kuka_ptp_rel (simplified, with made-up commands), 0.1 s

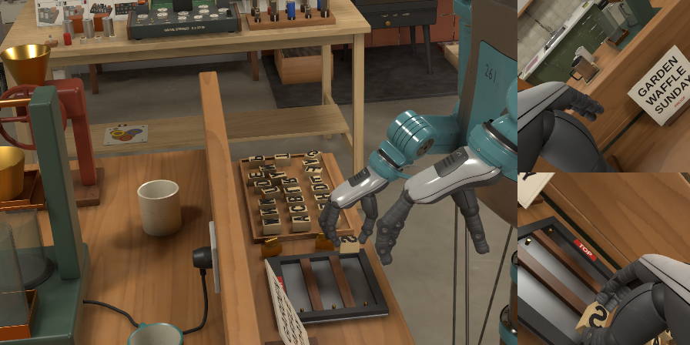R joints -7 5 -34 120 -28 -80 41, 351 -102 63, 6 -1 -100, 98 -16 6, 31, tips 15 24 124, 21 70 125, 4 70 125. L joints 52 84 -43 126 74 -65 28, 416 341 312, 0 0 -100, -97 26 0, 96, tips 15 12 123, 21 -106 124, 4 -106 125. Torso joints 444. Base. Camera 834 1122 853, -23 -87 -44, -96 28 -5

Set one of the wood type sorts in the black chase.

R: PTP_REL {A1 0.10, A2 0.15, A3 -0.13, A4 -0.11, A5 0.06, A6 -0.01, A7 0.22}
R: GRIP(16.5)
L: PTP_REL {A1 -0.07, A2 0.00, A3 -0.05, A4 -0.03, A5 -0.06, A6 0.09, A7 -0.01}
